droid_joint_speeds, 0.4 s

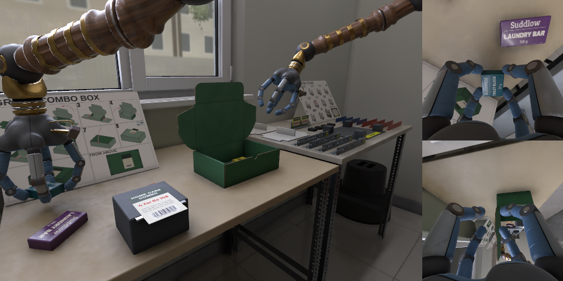R joints 62 64 -114 89 99 -43 -108, 661 -199 952, 12 61 -78, -60 68 43, 53, tips 0 -36 179, 37 0 179, 0 36 179, -36 0 179. L joints 19 39 26 41 -16 -77 -44, 698 586 819, 0 0 -100, -99 14 0, 67, tips 0 43 178, 43 0 178, 2 -44 178, -44 2 178. Torso joints 579. Base. Camera 57 583 1067, 76 -59 -26, -62 -79 -1

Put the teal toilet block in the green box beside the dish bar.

[0.00, 0.00, 0.00, 0.00, 0.00, 0.00, 0.00, 0.73, 0.000, 0.000, 0.000, 0.000, 0.000, 0.000, 0.000, 0.000, 0.000, 0.000, 0.000, 0.000, -0.06, -0.09, 0.01, 0.30, 0.04, -0.20, -0.04, 0.73, 0.000, 0.000, 0.000, 0.000, 0.000, 0.000, 0.000, 0.000, 0.000, 0.000, 0.000, 0.000, 0.000, 0.000, 0.000, 0.000]
